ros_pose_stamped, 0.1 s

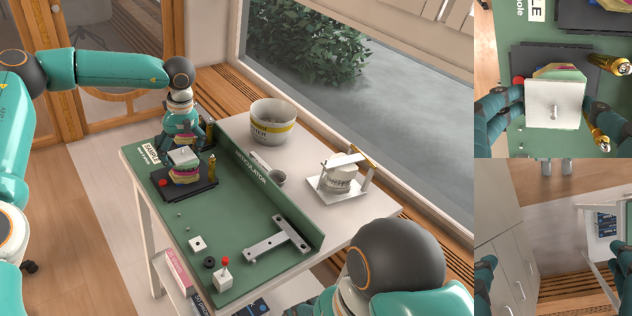R 436 -55 1081, 0 0 -100, 0 100 0, 126, tips 0 -75 146, 12 74 147, -12 74 147. L 426 529 961, 0 0 -100, 99 14 0, 63, tips 0 41 145, 12 -39 146, -12 -39 147. Camera 238 -143 1553, 35 68 -65, 91 -40 7
right_pose: {position: {x: 0.4359, y: -0.0547, z: 1.0807}, orientation: {x: 0.000, y: 1.000, z: 0.000, w: 0.001}}
right_gripper: {position: 0.1261}
right_thumb: {thumb_x: 0.0000, thumb_y: -0.0749, thumb_z: 0.1456}
right_index: {index_x: 0.0115, index_y: 0.0736, index_z: 0.1467}
right_middle: {middle_x: -0.0115, middle_y: 0.0736, middle_z: 0.1467}
left_pose: {position: {x: 0.4260, y: 0.5289, z: 0.9606}, orientation: {x: 0.655, y: 0.755, z: -0.002, w: 0.001}}
left_gripper: {position: 0.0629}
left_thumb: {thumb_x: 0.0000, thumb_y: 0.0407, thumb_z: 0.1453}
left_index: {index_x: 0.0115, index_y: -0.0393, index_z: 0.1464}
left_middle: {middle_x: -0.0115, middle_y: -0.0393, middle_z: 0.1466}

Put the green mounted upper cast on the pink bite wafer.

right_pose: {position: {x: 0.4359, y: -0.0550, z: 1.0807}, orientation: {x: 0.000, y: 1.000, z: 0.000, w: 0.001}}
left_pose: {position: {x: 0.4260, y: 0.5289, z: 0.9586}, orientation: {x: 0.628, y: 0.778, z: -0.002, w: 0.001}}
left_gripper: {position: 0.0480}
left_thumb: {thumb_x: 0.0000, thumb_y: 0.0260, thumb_z: 0.1433}
left_index: {index_x: 0.0115, index_y: -0.0278, index_z: 0.1452}
left_middle: {middle_x: -0.0115, middle_y: -0.0286, middle_z: 0.1455}
